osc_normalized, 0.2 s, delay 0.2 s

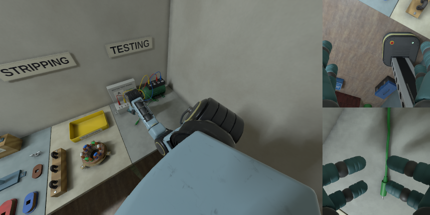R 495 -372 43, 16 -14 -98, -96 -26 -12, 22, tips 19 -19 109, 19 19 110, -19 19 109, -19 -19 110. L 474 309 291, 0 0 -100, 0 -100 0, 112, tips 19 66 131, 19 -66 131, -19 -66 131, -19 66 131. Base. Head -57 49. Camera 96 -64 662, 36 -55 -76, -84 -55 0

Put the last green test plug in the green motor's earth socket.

[-0.021, 0.020, -0.019, 0.062, 0.050, -0.067, 0.61, 0.000, 0.000, 0.000, 0.000, 0.000, 0.000, 0.000, 0.000, 0.000, 0.000, 0.000, 0.000, 0.000, 0.000, 0.000, 0.000, 0.000, 0.000, -1.00, 0.000, 0.000, 0.000, 0.000, 0.000, 0.000, 0.000, 0.000, 0.000, 0.000, 0.000, 0.000, 0.000, 0.000, 0.000, 0.000, 0.000]
